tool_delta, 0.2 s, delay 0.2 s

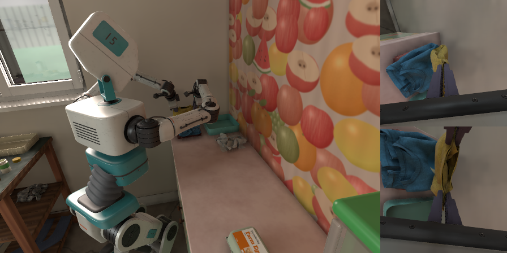R -10 521 1399, -20 76 62, -16 -65 74, 7. L -133 511 1366, 6 74 67, -16 -65 74, 5. Base. Camera 701, -3 43 90, 100 8 0

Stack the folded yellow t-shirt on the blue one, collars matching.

R499449505493500500501 L500444506494500501495 B500500500
